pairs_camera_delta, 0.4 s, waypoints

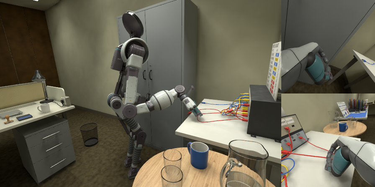R 450 165 1032, 66 75 -2, -31 25 -92, 0, tips 24 48 133, 29 63 135, 9 56 79. L 244 130 1449, 85 49 -17, -32 24 -91, 5, tips 24 -40 133, 26 -77 135, 8 -54 93. Base. Camera 1251, -7 -97 -24

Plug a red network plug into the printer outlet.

R: position x=-40 y=+14 z=-12 rotation rx=-0.2 ry=-3.0 rz=-0.7 grip=+1 thumb thumb_x=+1 thumb_y=+9 thumb_z=-4 index index_x=+0 index_y=-9 index_z=-5 middle middle_x=+0 middle_y=+1 middle_z=+0 | L: position x=+0 y=+0 z=+0 rotation rx=+0.0 ry=+0.0 rz=+0.0 thumb thumb_x=+0 thumb_y=+0 thumb_z=+0 index index_x=-1 index_y=+0 index_z=+1 middle middle_x=+0 middle_y=+0 middle_z=+0
